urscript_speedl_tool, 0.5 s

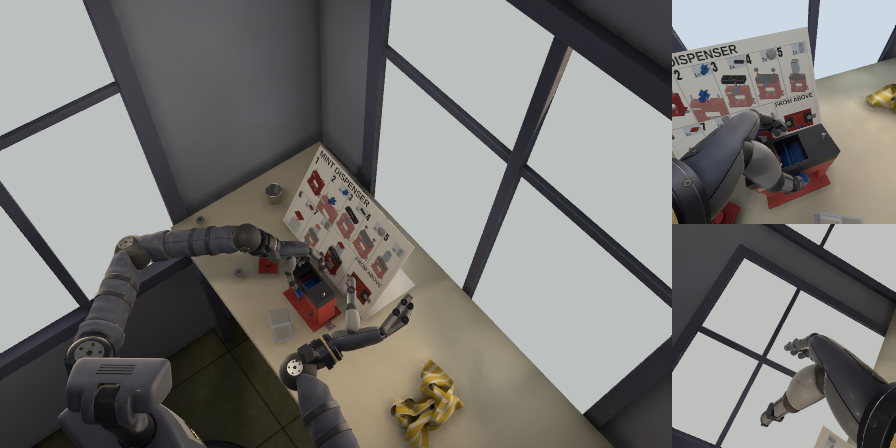R 85 1133 566, 31 -23 92, 95 0 -32, 96, tips 15 -12 123, 21 106 124, 4 106 125, -13 107 122, -28 104 102. L -78 1531 809, 29 87 -39, -80 0 -60, 75, tips 15 -2 124, 24 -92 126, 7 -92 125, -10 -40 66, -21 -39 63. Base. Camera 1686, 0 84 54, 100 0 0

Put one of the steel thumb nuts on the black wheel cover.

speedl(in_tool([0.000, 0.000, 0.000, 0.00, 0.00, 0.00]), a=5) # right
rq_move(0) # right
set_thumb([0.000, 0.000, 0.000]) # right
set_index([0.000, 0.000, 0.000]) # right
set_middle([0.000, 0.000, 0.000]) # right
set_ring([0.000, 0.000, 0.000]) # right
set_little([0.000, 0.000, 0.000]) # right
speedl(in_tool([-0.070, 0.030, -0.124, 0.01, -0.13, -0.38]), a=5) # left
rq_move(81) # left
set_thumb([0.000, -0.017, 0.000]) # left
set_index([0.000, 0.007, 0.000]) # left
set_middle([0.000, 0.012, 0.000]) # left
set_ring([0.000, 0.000, -0.004]) # left
set_little([0.000, -0.001, -0.010]) # left
set_base([0.000, 0.000, 0.000])
